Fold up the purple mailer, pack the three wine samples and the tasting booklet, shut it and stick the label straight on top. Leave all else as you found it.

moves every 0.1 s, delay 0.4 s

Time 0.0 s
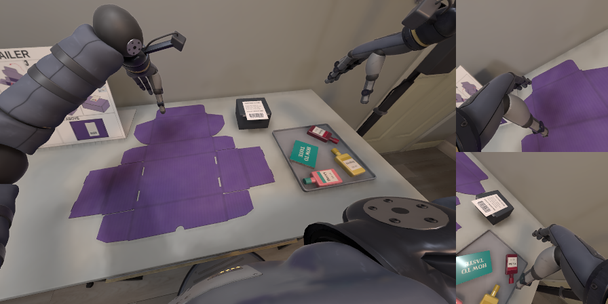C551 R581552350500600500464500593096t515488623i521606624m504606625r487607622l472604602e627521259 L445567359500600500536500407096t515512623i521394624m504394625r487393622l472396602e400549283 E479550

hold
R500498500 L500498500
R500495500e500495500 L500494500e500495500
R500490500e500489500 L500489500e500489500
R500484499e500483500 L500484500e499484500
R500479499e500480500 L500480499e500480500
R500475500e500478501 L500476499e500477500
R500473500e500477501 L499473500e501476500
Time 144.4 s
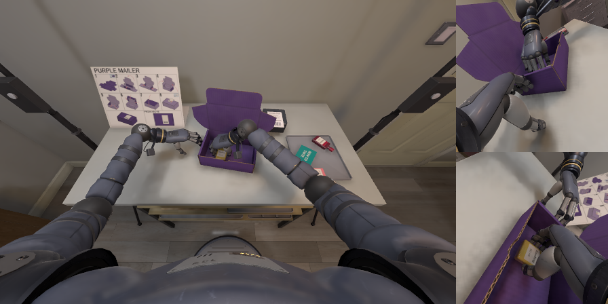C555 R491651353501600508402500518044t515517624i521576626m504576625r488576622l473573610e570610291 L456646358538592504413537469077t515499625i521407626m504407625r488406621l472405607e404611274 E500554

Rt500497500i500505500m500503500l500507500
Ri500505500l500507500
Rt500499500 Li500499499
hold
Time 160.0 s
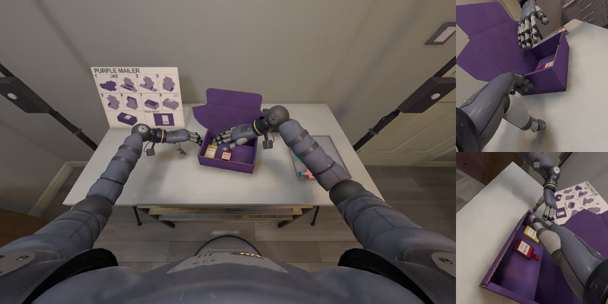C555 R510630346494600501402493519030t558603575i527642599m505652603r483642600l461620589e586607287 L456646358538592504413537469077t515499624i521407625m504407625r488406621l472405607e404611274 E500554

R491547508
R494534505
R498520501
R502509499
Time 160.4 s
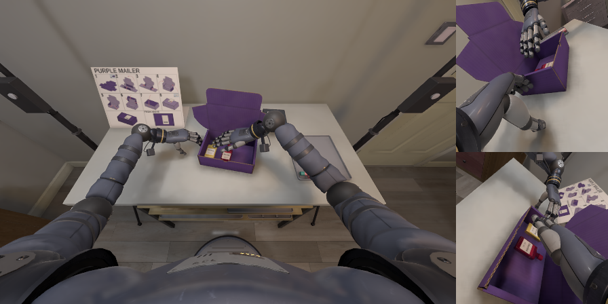C555 R508639347494600501402493519030t555604574i526644596m504653602r482645597l460622585e584610286 L456646358538592504413537469077t515499625i521407625m504407625r488406621l472405607e404611275 E500554

R506503499
R507500499
R507498498
R506481496
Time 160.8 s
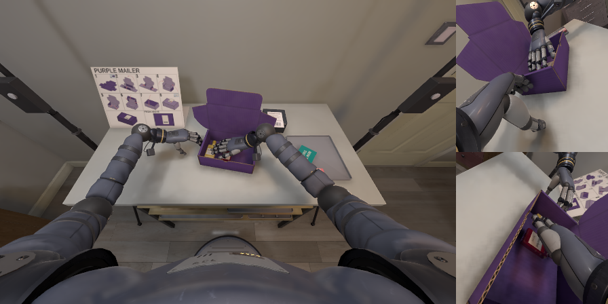C555 R505654349494600501402493519030t555604575i526644596m504653602r482645597l460623585e579613284 L456646358538592504413537469077t515499624i521407625m504407625r488406621l472405607e404611274 E500554

R507462493
R510453491500501500500
R513457487500502500500
R523469482500506501500
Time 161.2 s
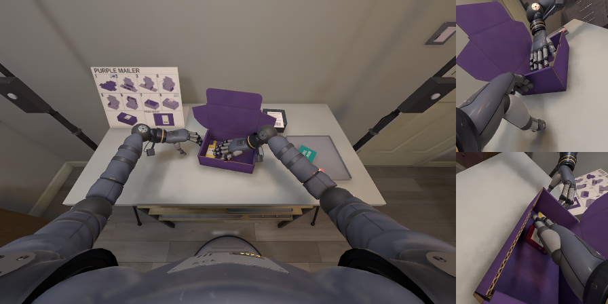C555 R508655349493600501402493519030t555604575i526644596m505654601r482645597l460623585e581613283 L456646358538592504413537469077t515499625i521407625m504407625r488406621l472405607e404611274 E500554

R534483477500510501500
R542493472500513501500
R546497469500514501500
R547498469500514501500e540493450
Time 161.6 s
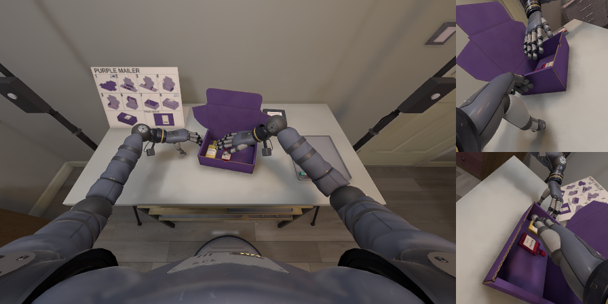C555 R512637345493600502402493520030t555604575i526644596m505654602r482645597l460623585e588610283 L456646358538592504413537469077t515499625i521407625m504407625r488406621l472405607e404611274 E500554

R546499470500514501500
R545500471500514500500
R545501473500514500500
R545503476500513500500
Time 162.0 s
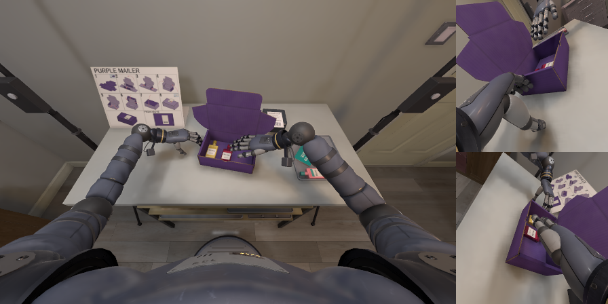C555 R529633334492600504408491538030t555604575i526644596m505654602r482645597l460623585e605608268 L456646358538592504413537469077t515499624i521407625m504407625r488406621l472405607e404611274 E500554

R545506479500513501500e525466452
R545510482500512501500e518468455
R546513484500512500500e511473458
R546514486500512500500e503482460
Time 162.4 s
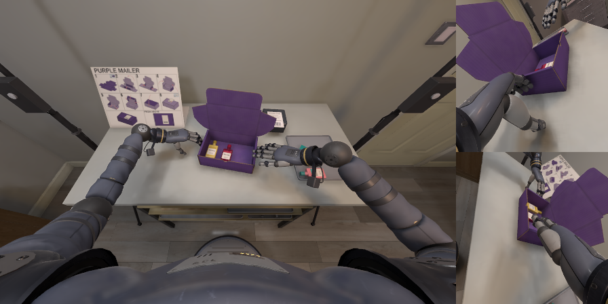C555 R548632322492599507418490556030t555604575i526644596m505653602r482645597l460623585e621600245 L456646358538592504413537469077t515499624i521407625m504407625r488406621l472405607e404611274 E500554

R546514487500511500500e496491462
R544514488500511500500
R542513489500511500500
R541513490500510500500
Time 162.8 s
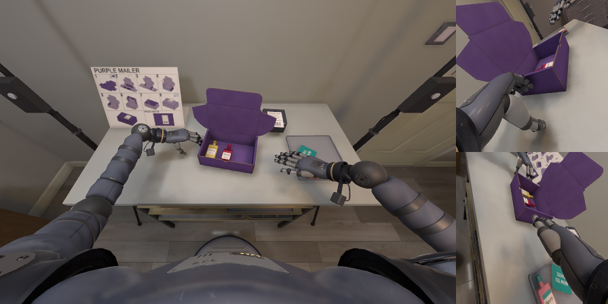C555 R568635314492599509430488570030t555604575i526644596m505653602r482645597l460623585e630586226 L456646358538592504413537469077t515499624i521407625m504407625r488406621l472405607e404611274 E500554

R540513490500510500500
R540513490500510500500
R538512490500510500500
R525507494500507500500
